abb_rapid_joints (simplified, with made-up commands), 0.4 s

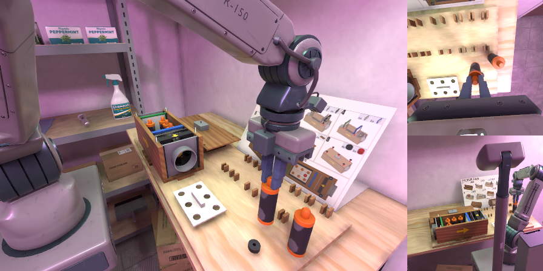R joints 71 33 53 101 -29 61 -6, 481 -265 169, 0 0 -100, -4 -100 0, 15. Torso joints 592. Base. Camera 210 -458 416, 46 78 -42, 85 -53 -4
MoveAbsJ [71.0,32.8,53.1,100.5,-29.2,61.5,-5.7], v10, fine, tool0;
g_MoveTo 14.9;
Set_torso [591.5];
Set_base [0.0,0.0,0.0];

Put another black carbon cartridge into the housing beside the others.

MoveAbsJ [73.7,26.7,57.9,91.7,-23.0,74.5,-10.2], v300, fine, tool0;
g_MoveTo 0.0;
Set_base [-0.1,0.0,0.0];
